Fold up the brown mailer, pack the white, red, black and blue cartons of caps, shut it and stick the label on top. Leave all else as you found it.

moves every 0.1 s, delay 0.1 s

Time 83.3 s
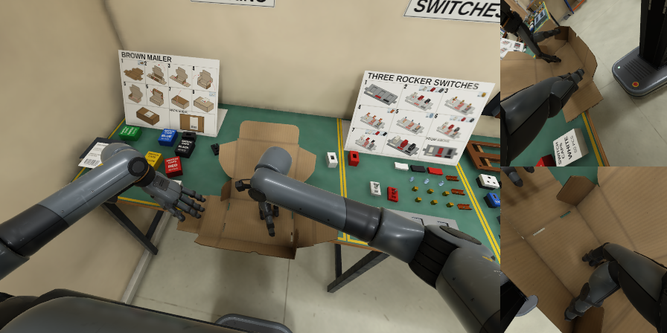C551 R518659326511576436494565576096t517489623i529604624m506605624r482604621e584597281 L442658336480598503403480512025t559397574i533357597m506353608r478356597e390591264 E510552

Rm500507500
hold
L499502503
Rm500507499 Lm500501500
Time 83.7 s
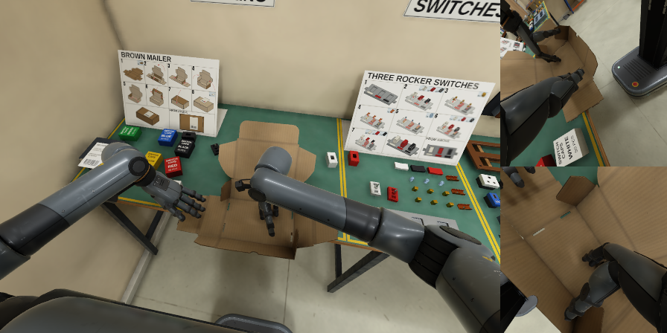C551 R518659326511576436494565576096t517489623i529604624m506605625r482604621e584597280 L442658336480598503403479512026t559397574i533357597m506350606r478356597e390591264 E510552

L500502503m500497496
hold
Rm500506499
L497503500499499499500
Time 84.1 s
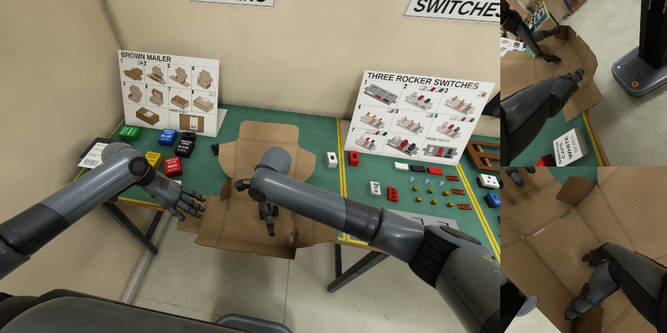C551 R518659326511576436494565576096t517489623i529604624m506605625r482604621e584597280 L442658336479598503403479512026t559397574i533357597m506351606r478356597e390591264 E510552

L484509487499497493500
L470515472499495487500
L469518461499494485500m500501500
L476519457499494485500m500497496
